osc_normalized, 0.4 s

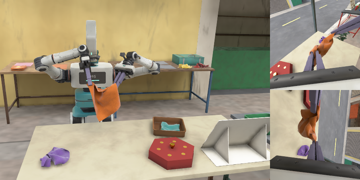R 543 -40 1179, 71 11 -70, 71 -10 70, 2. L 548 114 1161, 56 -53 -64, -68 -73 0, 9. Base. Camera 2008 -117 1606, -93 23 -30, 23 97 4

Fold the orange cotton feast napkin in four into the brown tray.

[0.001, -0.021, 0.074, -0.122, 0.003, 0.007, 1.00, -0.004, 0.001, -0.023, -0.001, 0.000, -0.053, 1.00, 0.000, 0.000, 0.000]
